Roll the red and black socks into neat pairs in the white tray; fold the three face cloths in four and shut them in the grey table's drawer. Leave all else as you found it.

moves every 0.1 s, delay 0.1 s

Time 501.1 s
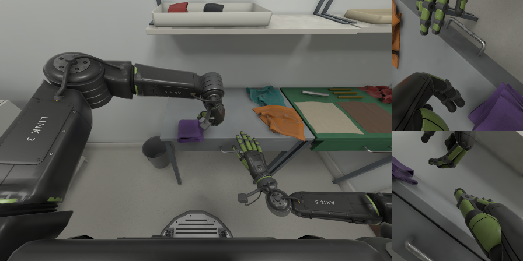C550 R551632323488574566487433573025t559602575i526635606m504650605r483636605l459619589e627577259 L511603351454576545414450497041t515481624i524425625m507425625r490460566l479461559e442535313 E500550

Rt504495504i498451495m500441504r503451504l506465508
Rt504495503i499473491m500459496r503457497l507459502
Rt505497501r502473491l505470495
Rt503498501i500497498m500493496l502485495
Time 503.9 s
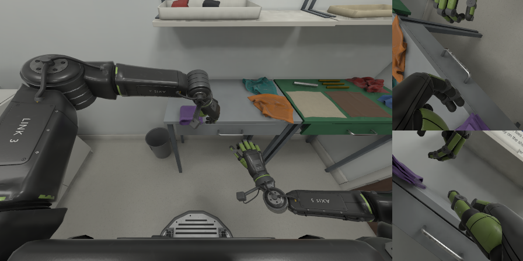C550 R551633327486571569487429569000t564596580i523581605m504584611r487579605l468569591e625580261 L506600352468583546406466496044t515483624i524424625m507424625r490460566l479461559e426537311 E500550

R498504510504499501500 L485494501500500485500m500498500
R498504510504499501500 L485496501500500485500
R499504511504500500500 L485497501500500484500t500501500i500499500
R498504511504500500500 L485499501501500484500
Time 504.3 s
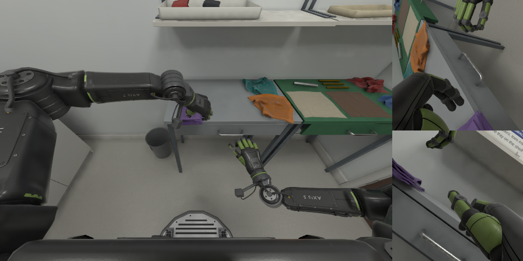C550 R550635331484566573486425565000t564596580i523581605m504584611r487579605l468569591e623582263 L501598353488588546401488496047t515484624i524423625m507422625r490460566l479461559e410543306 E500550

R498504510504499501500 L486500501501500485500i500498500m500499500e471515485
R498504510504499501500 L487500501500500485500e475513485
R499504511504499501500 L487500500500500484500
R498504511503499501500 L487503500499500484500
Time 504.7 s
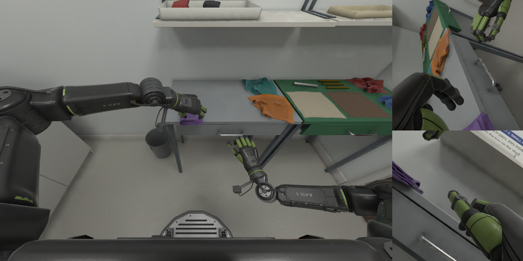C550 R550637336483562577487421560000t564596580i523581605m504584611r487579605l468569591e621585266 L496598353508588547401512496049t515485624i524421625m507421625r490460566l479461559e399550299 E500550

R498503511503500500500 L488502500499500484500t500501500
R499504510504500500500e493504508 L488502501500500485500
R499505510504499501500 L489503501500499485500t500502500m500499500
R499504511503499501500 L489503501499499484500
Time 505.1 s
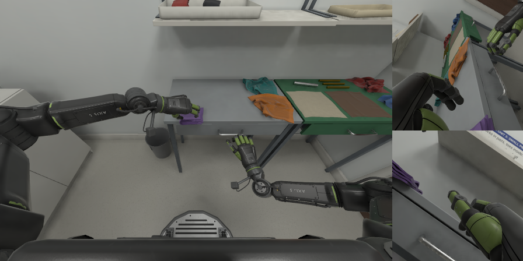C550 R549640342481557580487418555000t564596580i523581605m504584611r487579605l468569591e619587269 L492599354531583547407537495050t515485624i524421625m507421625r490460566l479461559e391558292 E500550

R498505510503499501500 L489504500499500484500i500499500
R499504510503500500500 L489504501500500485500
R499504510503500500500 L490504501500500485500m500499500
R499504511503499501500 L490504500499500485500
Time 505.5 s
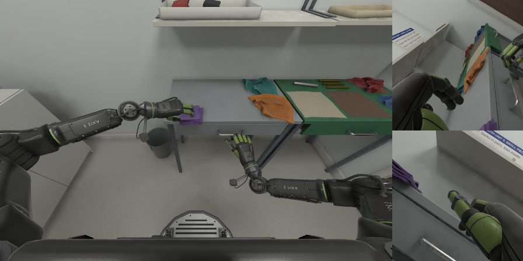C550 R549642347480554582487416552000t564596580i523581605m504584611r487579605l468569591e616590271 L488601355547576546417555494051t515486624i524420625m507420625r490460566l479461559e388575283 E500550

R499505511503499501500 L490505500499500485500t500502500i500498500m500498500
R499504510503500501500 L491506502499499485500
R499504510503500501500 L493506503497497485500t500503500i500498500m500498500
R499504510504499501500 L495505503496493488500
